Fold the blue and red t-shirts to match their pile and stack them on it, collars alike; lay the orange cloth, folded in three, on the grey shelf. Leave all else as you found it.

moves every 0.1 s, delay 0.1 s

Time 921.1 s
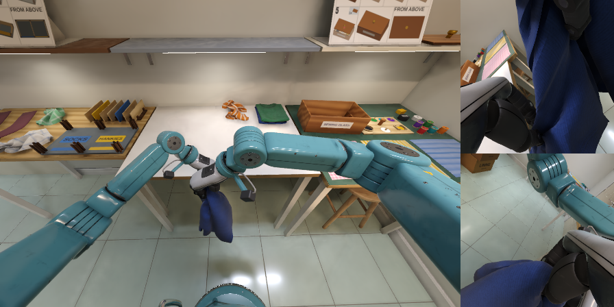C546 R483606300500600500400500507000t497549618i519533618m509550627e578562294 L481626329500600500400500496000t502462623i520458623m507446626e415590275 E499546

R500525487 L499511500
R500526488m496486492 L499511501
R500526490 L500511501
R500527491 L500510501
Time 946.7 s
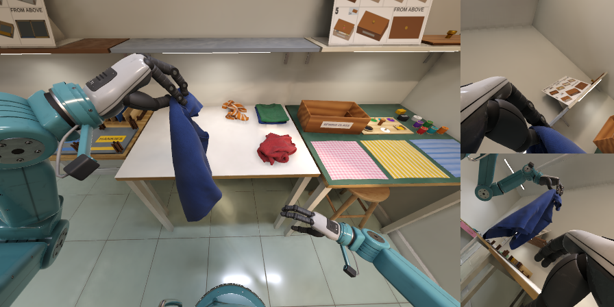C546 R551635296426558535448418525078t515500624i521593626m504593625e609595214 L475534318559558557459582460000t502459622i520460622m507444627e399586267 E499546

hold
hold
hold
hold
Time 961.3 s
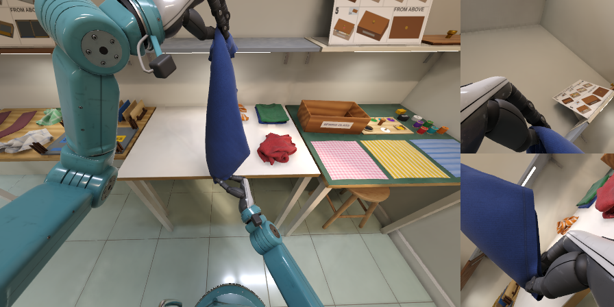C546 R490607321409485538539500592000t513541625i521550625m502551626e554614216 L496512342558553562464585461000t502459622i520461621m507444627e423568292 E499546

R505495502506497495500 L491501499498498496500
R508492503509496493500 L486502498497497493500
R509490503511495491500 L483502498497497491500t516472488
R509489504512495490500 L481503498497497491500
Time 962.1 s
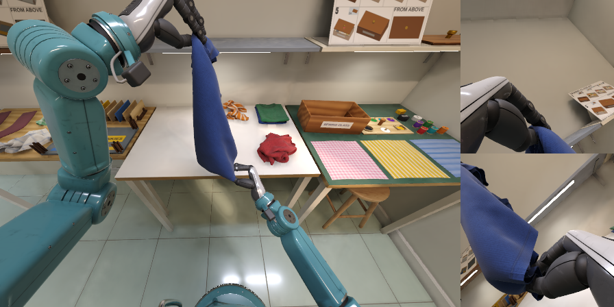C546 R497599323403500524522464591000t513542625i521550625m502551626e569614226 L483514340563544563488587451000t501458622i520461621m507444627e420579285 E499546

R509486504512496489500 L480506498496497492500
R509485504511496489500e523493519 L480507497496497492500
R509484504510496488500e527491521 L480508497497496492500
R508484504510496487500e530487523 L480509497497496492500
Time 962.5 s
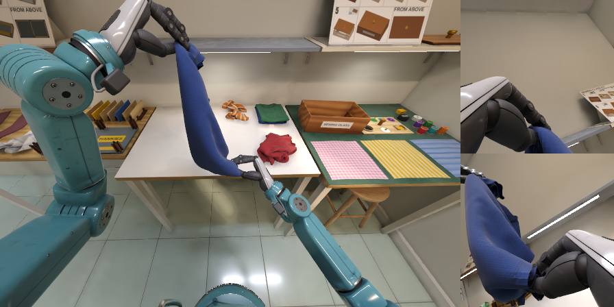C546 R501593325403514519509446584000t512542625i521550625m502551626e580611234 L474517339565540564501585447000t501458621i520462621m507444627e418585280 E499546

R508484504510496487500e532484525 L480510497497497492500
R508483504510496487500e533480526 L480511496497497492500
R507482504510497487500 L480511496496497492500
R507482503510498487500 L480511497496497491500
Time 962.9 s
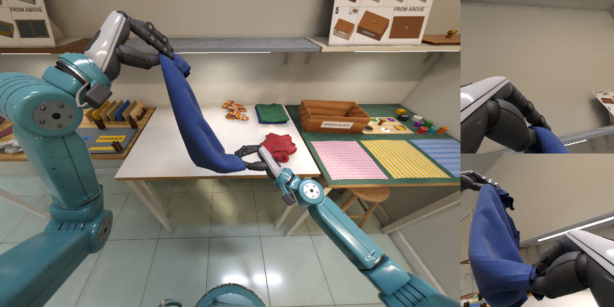C546 R504587326406530517493434575000t512542625i521550625m502551626e594603245 L465521337567535565513581443000t501458621i520462621m507444627e416592273 E499546

R506482503509498487500 L480512497497497492500
R506481503509498486500e537456531 L481513497497497492500
R506481503509499486500e528462524 L481513497497497492500
R506481502509500486500e511483512 L481513496497496492500
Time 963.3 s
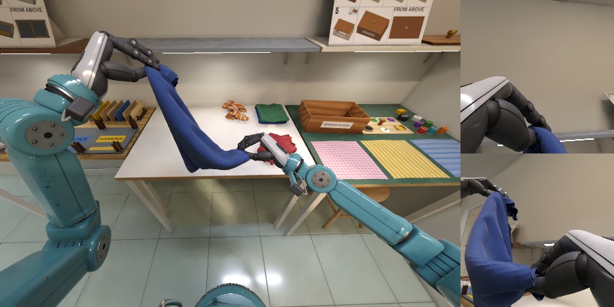C546 R507580328414546520477428565000t512542625i522550625m502551626e608588256 L457526336568530567526576440000t501457621i520463620m507443627e416598265 E499546

R504480501509500486500 L481514496496496491500
R503479503509502486500 L480516496496496491500
R502477503509504487500 L480517496496496491500
R502476502509505487500 L480519495496496490500
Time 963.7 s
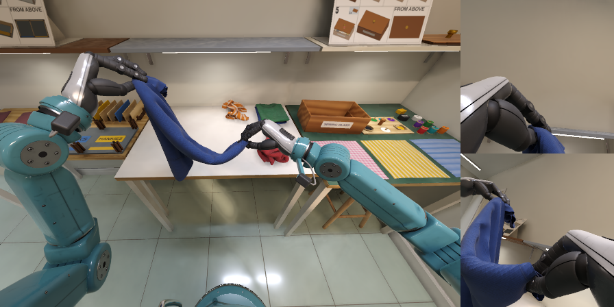C546 R509571329425559530464426557000t512542625i522550625m502551626e606587259 L448533334568525569539568438000t501457621i520463620m507443627e418604256 E499546

R501476502509506487500 L480520495496496489500i499509495
R501475503509507488500 L480521496496496489500e501511471
R500473503509508488500 L480522495495496489500e499509469
R499470503509509489500 L481525494495495488500e504510468
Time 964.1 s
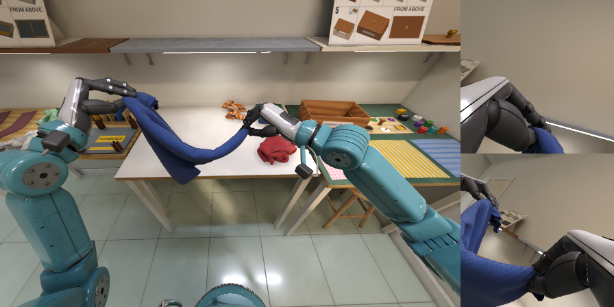C546 R510560331441567545455427551000t512542625i522550625m502551626e602585266 L439542332567518572553556436000t500457621i520463620m507443627e419610244 E499546

R498469503509509491500 L482528494495494486500e503509465
R496468504508511493500 L483530495494494486500e501507463
R494466504507513495500 L485531494494495486500e502504464
R492466504506514498500 L487532494494495485500e505503465
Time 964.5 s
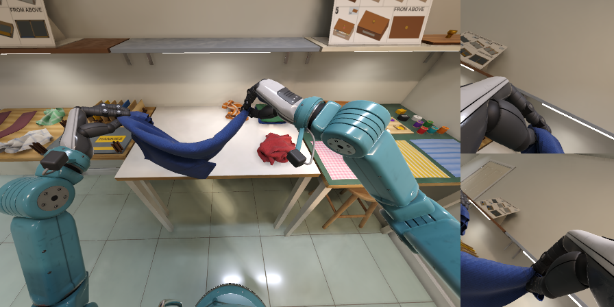C546 R509547333457566561456426550000t513542625i522550625m502551626e593581277 L432554330564510576568538437000t500456621i520463620m508443627e420613229 E499546

R492467505505515500500 L489532494494494485500e507503468
R491467504504515502500 L491531495494494486500e508502472
R490467504503516503500 L493531495494494486500e510501475
R489469504503516505500 L494530495494495486500e513500477
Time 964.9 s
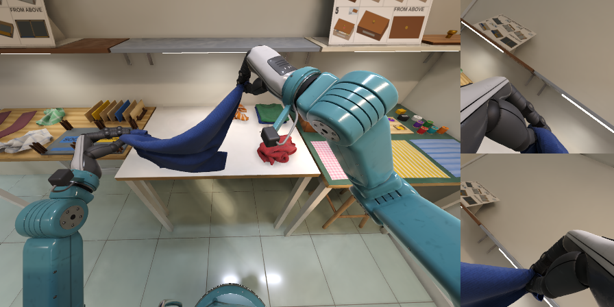C546 R506532335471562573469422554000t513542625i522550625m502551626e578574289 L428567328559504581579517442000t500456620i520464620m508443627e424613216 E499546

R488473504503515506500e468477518 L496528495495495487500e515500481
R491479503502511505500e479477514 L497521497496496490500e512500487
R494486502501508503500e487482509 L499514498497498494500e508500492
R497493501501504502500e494490505 L500507499498499497500e504500496
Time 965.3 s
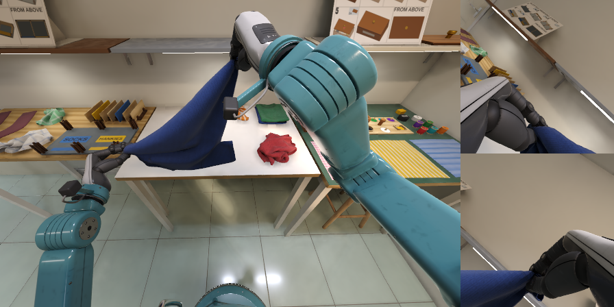C546 R502523337480558579485418556000t513542625i522550625m502551626e568566295 L426576326555500584584501445000t500456620i519464620m508443627e429613210 E499546

hold
hold
R500500500
hold
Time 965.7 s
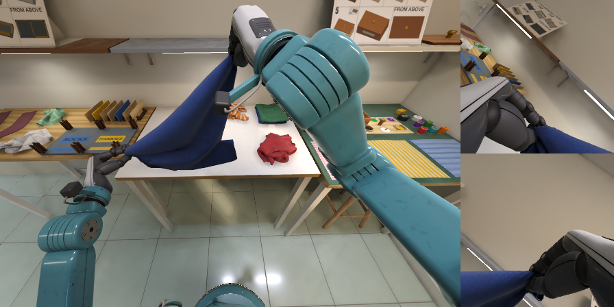C546 R502522337480557580486418555000t513542625i522550625m502551626e568565295 L426577326554500584584500446000t500456620i519464620m508443627e429613210 E499546

hold
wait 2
L500500500501500500500
hold
hold
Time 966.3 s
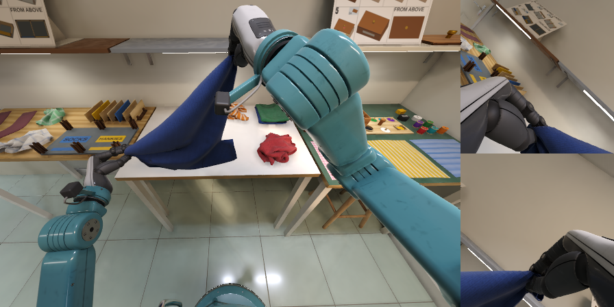C546 R502522337480557580486418555000t513542625i522550625m502551626e568565295 L426577326554500584584500446000t500456620i519464620m508443627e429613210 E499546

hold
hold
R500497506e505493502 L503500506e497501506
R499494514e510486503 L506500513e495502513
R498492522501500501500e508487503 L510500521e494502521
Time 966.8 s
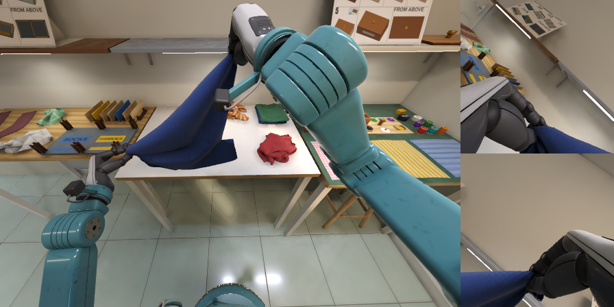C546 R502521340480557580486418555000t513542625i522550625m502551626e570562296 L427577329554500584584500446000t500456620i519464620m508443627e428613212 E499546

R498490526502500501500 L513500525e494502525
R498489528 L514500527e494501527
R498488529502500500500 L514500527e494500528
R498488528502500501500 L513500527e494498528
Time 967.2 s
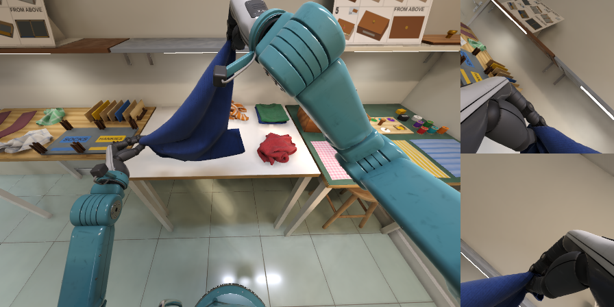C546 R501516352480555581486417554000t513542625i522550625m502551626e570558297 L433577340554500584584500446000t500456620i519464619m508443627e426614224 E499546

R498489527502500501500 L513500526e494497526
R498491522 L511499520e496497521
R499494515 L507500514e498498515
R500496507501500500500 L503500507
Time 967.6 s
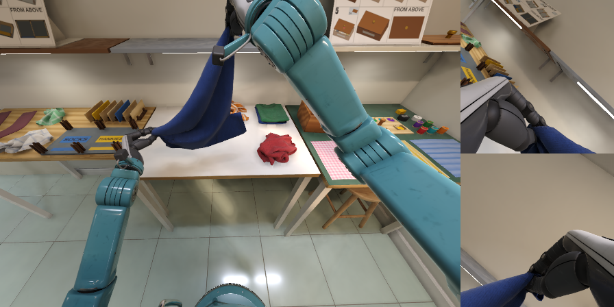C546 R500512362480554582487416552000t513542625i522550625m502551626e568555298 L438577349554500584584500446000t500456620i519464619m508443627e424613233 E499546

hold
hold
hold
Lt518476490i499507496
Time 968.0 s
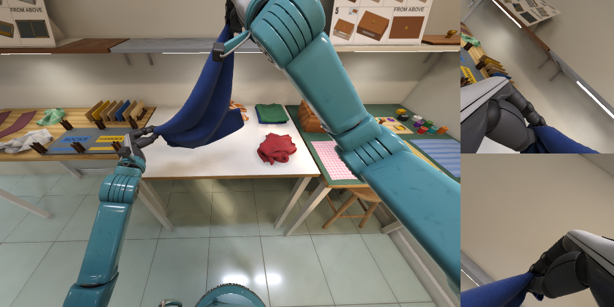C546 R500512362480553582487415552000t513542625i522550625m502551626e568555298 L438577350554500584584500446000t500456620i519464619m508443627e424613233 E499546

Lt516489497i501494502m497507495
Lt515515504i502470507m498486499
Lt513533505i502453507m497478499
Lt513537504i501454504m498474498
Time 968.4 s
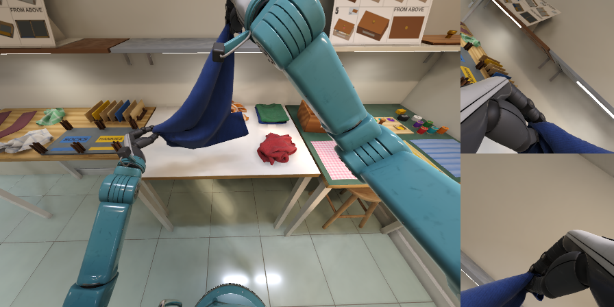C546 R500512362480553582487415552000t513542625i522550625m502551626e568555298 L438577350554500584584500446015t509466624i522441626m505432626e424613233 E499546

Lt508532500i499472499
Lt503513499i499490498
Lt501503499i500498499m500498499
Lt499498500
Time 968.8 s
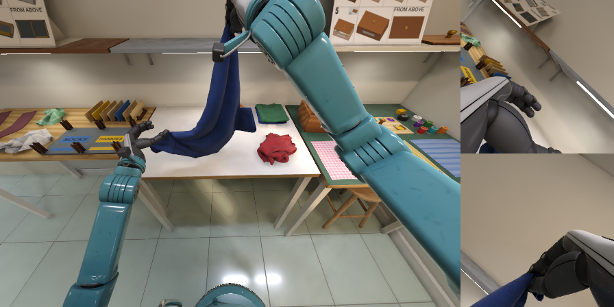C546 R500512362480553582487415552000t513542625i522550625m502551626e568555298 L438577350554500584584500446065t516494624i521414625m504414625e424613233 E499546

R500500500 Li500501500
hold
hold
hold
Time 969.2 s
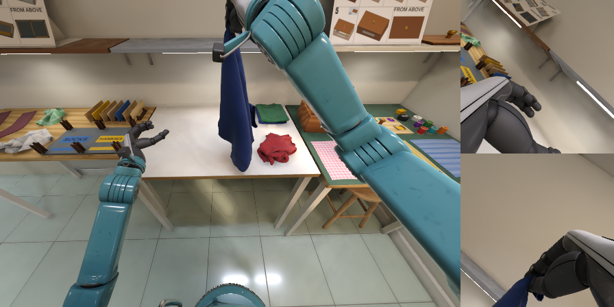C546 R500512362480553582487415552000t513542625i522550625m502551626e568555298 L438577350554500584584500446063t515492624i521415625m504415625e424613233 E499546

Lm500500501
hold
L501502497500501500500
L502505494
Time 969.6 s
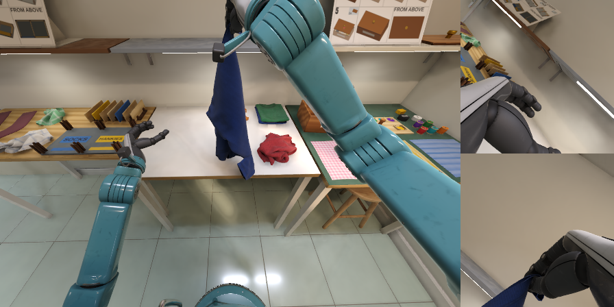C546 R500512362480553582487415552000t513542625i522550625m502551626e568555298 L438577349555500584584500445063t515492624i521415625m504415626e424613233 E499546

L502508491500502500500
L502510488500504500500
L503511485500505500500
L503512484500505500500
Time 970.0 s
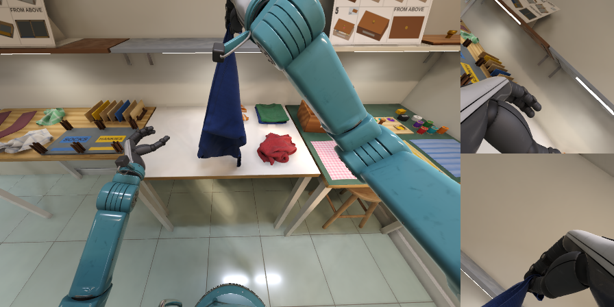C546 R500512362479553582487415552000t513542625i522550625m502551626e568555298 L439581344559500581581500441063t515492624i521415625m504415626e421613226 E499546

L504513483500505500500
L504513483500505500500
L503512485500504500500
L502510487500503500500
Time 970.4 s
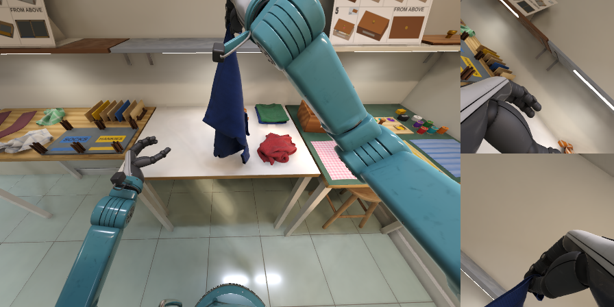C546 R500512362479553582487415552000t513542625i522550625m502551626e568555298 L441587337564500577577500436063t515492624i521415625m504415626e418612218 E499546

L502506492500502500500
hold
hold
hold
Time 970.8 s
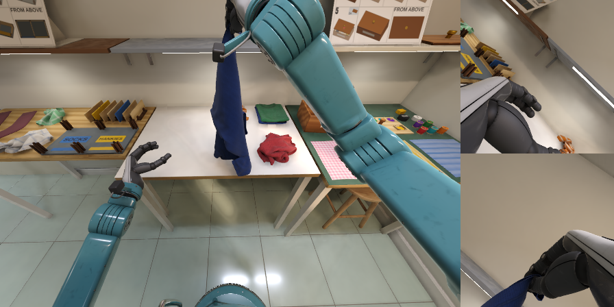C546 R500512362480553582487415552000t513542625i522550625m502551626e568555298 L442588335565500576576500435063t515492624i521415625m504415626e417611215 E499546

hold
hold
hold
hold
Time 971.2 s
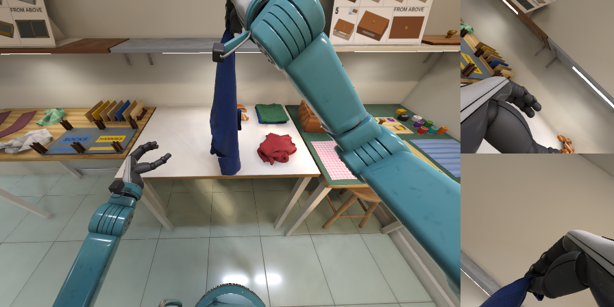C546 R500512362480553582487415552000t513542625i522550625m502551626e568555298 L442588335565500576576500435063t515492624i521415625m504415626e417611215 E499546

hold
hold
hold
hold
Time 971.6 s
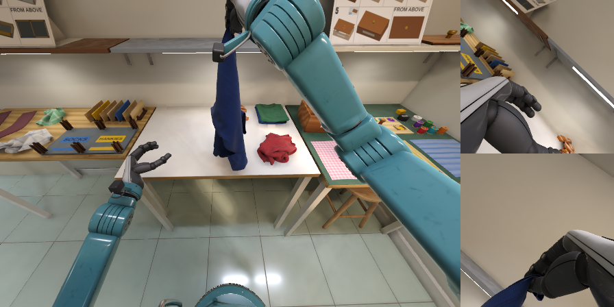C546 R500512362480553582487415552000t513542625i522550625m502551626e568555298 L442588335565500576576500435063t515492624i521415625m504415626e417611215 E499546

hold
hold
hold
hold
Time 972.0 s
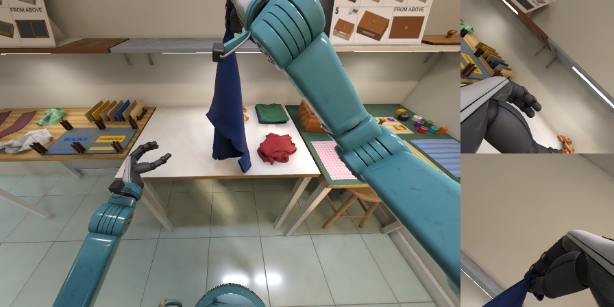C546 R500512362480553582487415552000t513542625i522550625m502551626e568555298 L442588335565500576576500435063t515492624i521415625m504415626e417611215 E499546

hold
hold
hold
hold
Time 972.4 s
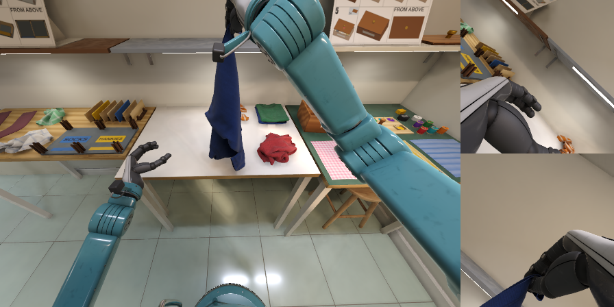C546 R500512362480553582487415552000t513542625i522550625m502551626e568555298 L442588335565500576576500435063t515492624i521415625m504415626e417611215 E499546

hold
hold
hold
hold
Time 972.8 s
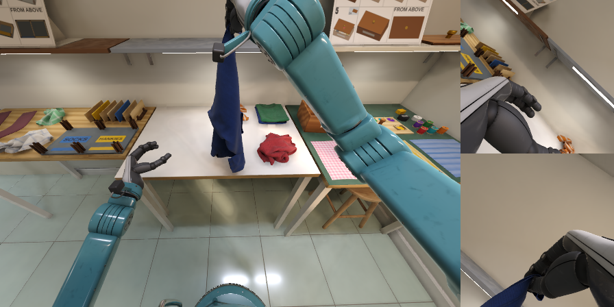C546 R500512362480553582487415552000t513542625i522550625m502551626e568555298 L442588335565500576576500435063t515492624i521415625m504415626e417611215 E499546

hold
hold
hold
hold
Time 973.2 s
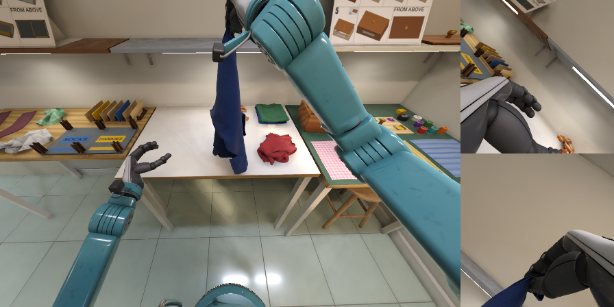C546 R500512362480553582487415552000t513542625i522550625m502551626e568555298 L442588335565500576576500435063t515492624i521415625m504415626e417611215 E499546

hold
hold
hold
hold
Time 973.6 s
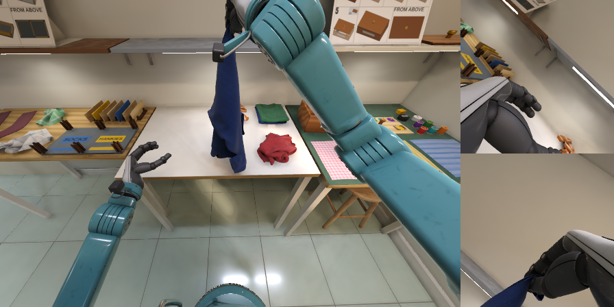C546 R500512362480553582487415552000t513542625i522550625m502551626e568555298 L442588335565500576576500435063t515492624i521415625m504415626e417611215 E499546

hold
hold
hold
hold
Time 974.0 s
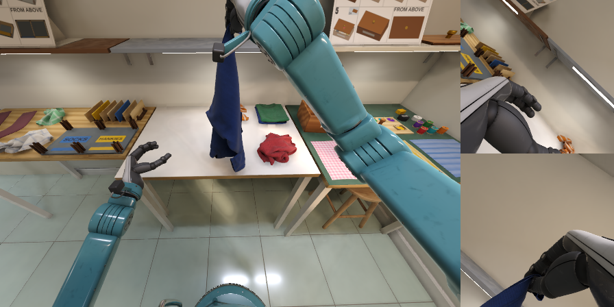C546 R500512362480553582487415552000t513542625i522550625m502551626e568555298 L442588335565500576576500435063t515492624i521415625m504415626e417611215 E499546

hold
hold
hold
hold
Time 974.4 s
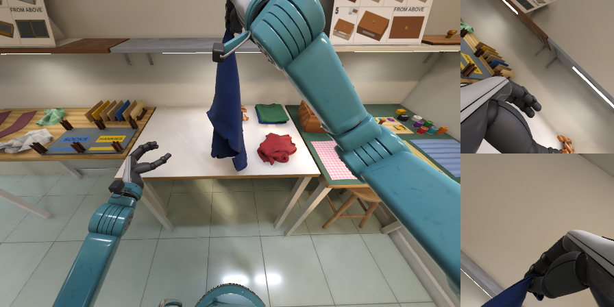C546 R500512362480553582487415552000t513542625i522550625m502551626e568555298 L442588335565500576576500435063t515492624i521415625m504415626e417611215 E499546

hold
hold
hold
hold
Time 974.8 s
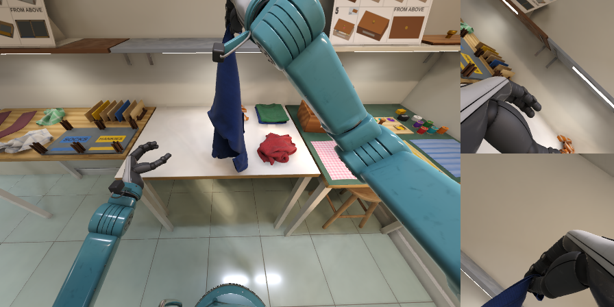C546 R500512362480553582487415552000t513542625i522550625m502551626e568555298 L442588335565500576576500435063t515492624i521415625m504415626e417611215 E499546

hold
hold
hold
hold
